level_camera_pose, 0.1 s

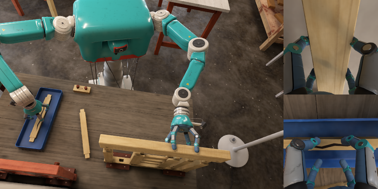R -425 972 372, -1 100 0, 78 1 63, 62, tips 0 -37 122, 37 0 123, 0 39 123, -38 0 123. L 231 632 133, -10 0 -99, 70 -71 -7, 95, tips 0 54 123, 54 0 123, 0 -55 123, -53 0 123. Base. Camera 1026, 12 87 48, 99 -14 0
R394743343499600500578501563062t500500500i500500500m500500500r500500500 L558658283490500401570429493095t500500500i500500500m500500500r500500500 B500500500

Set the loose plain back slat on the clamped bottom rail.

R398736341499600501584500554064t500499501m500500501r499500500 L558658283490499401570429493081t500465493i448497483m503553484r551497485
